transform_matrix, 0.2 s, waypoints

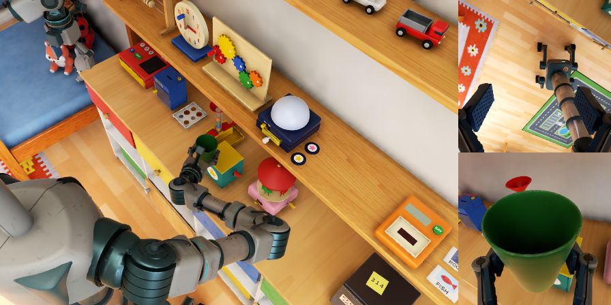R 542 -108 251, 95 6 -31, 2 -99 -13, 65. L 479 267 561, 0 0 -100, 0 -100 0, 96. Base. Camera -153 -457 1365, 53 20 -82, 39 -92 2
right matrix: 0.311 0.022 0.950 0.542 -0.113 -0.992 0.060 -0.108 0.944 -0.127 -0.306 0.251; gripper: 0.065
left matrix: 1.000 0.001 -0.003 0.479 0.001 -1.000 -0.002 0.267 -0.003 0.002 -1.000 0.561; gripper: 0.096
base: 0.000 0.000 0.000

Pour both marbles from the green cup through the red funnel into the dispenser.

right matrix: 0.313 0.048 0.948 0.567 -0.123 -0.988 0.091 -0.063 0.942 -0.145 -0.304 0.259; gripper: 0.055
left matrix: 1.000 0.001 -0.003 0.479 0.001 -1.000 -0.002 0.268 -0.003 0.002 -1.000 0.561
